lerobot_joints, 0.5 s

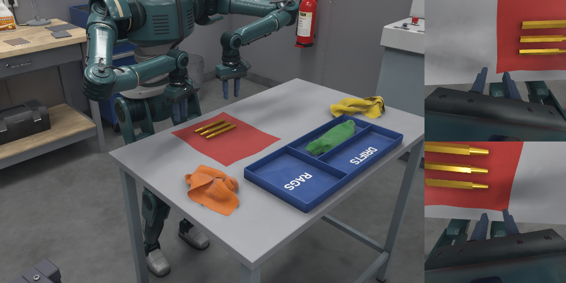R joints 65 36 -95 135 -118 90 83, 252 -93 64, -2 1 -100, 28 -96 -2, 32. L joints 81 43 -105 136 -110 80 79, 277 134 86, 1 0 -100, -28 -96 0, 34. Torso joints 468. Base. Camera 1268 -837 665, -65 57 -49, 67 75 -2
{"right_j1.pos": 64.6, "right_j2.pos": 35.8, "right_j3.pos": -94.8, "right_j4.pos": 134.5, "right_j5.pos": -117.7, "right_j6.pos": 89.7, "right_j7.pos": 83.2, "right_grip.pos": 30, "left_j1.pos": 81.4, "left_j2.pos": 43.5, "left_j3.pos": -105.2, "left_j4.pos": 136.3, "left_j5.pos": -110.3, "left_j6.pos": 80.4, "left_j7.pos": 79.5, "left_grip.pos": 31, "t1.pos": 467.5, "forward.pos": 0.0, "left.pos": 0.0, "turn_left.pos": 0.0}

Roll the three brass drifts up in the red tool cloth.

{"right_j1.pos": 59.2, "right_j2.pos": 37.0, "right_j3.pos": -94.4, "right_j4.pos": 134.9, "right_j5.pos": -123.2, "right_j6.pos": 90.4, "right_j7.pos": 100.2, "right_grip.pos": 30, "left_j1.pos": 72.5, "left_j2.pos": 37.7, "left_j3.pos": -106.0, "left_j4.pos": 135.3, "left_j5.pos": -119.5, "left_j6.pos": 81.8, "left_j7.pos": 104.9, "left_grip.pos": 31, "t1.pos": 467.5, "forward.pos": 0.1, "left.pos": -0.1, "turn_left.pos": 0.0}
